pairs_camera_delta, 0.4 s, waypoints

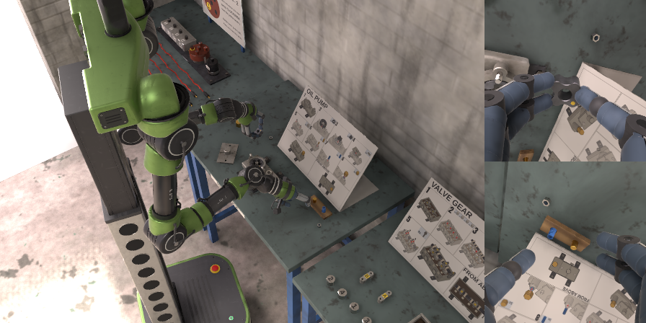R 197 146 1902, 48 40 78, -83 -6 55, 59, tips 0 -38 145, 12 38 147, -12 38 147. L 61 -124 2153, 37 52 77, 63 -75 20, 19, tips 0 18 145, 12 -19 147, -12 -19 147. Base. Camera 2517, -8 -66 -75

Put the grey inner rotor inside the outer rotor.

R: position x=+0 y=+0 z=+0 grip=+1 thumb thumb_x=+0 thumb_y=+0 thumb_z=+0 index index_x=+0 index_y=+0 index_z=+0 middle middle_x=+0 middle_y=+0 middle_z=+0 | L: position x=-7 y=+89 z=-41 rotation rx=-3.5 ry=-3.3 rz=+19.8 grip=-15 thumb thumb_x=+0 thumb_y=-12 thumb_z=-5 index index_x=+0 index_y=+10 index_z=-3 middle middle_x=+0 middle_y=+10 middle_z=-3 | base forward=+0 left=+0 turn_left=+0.0
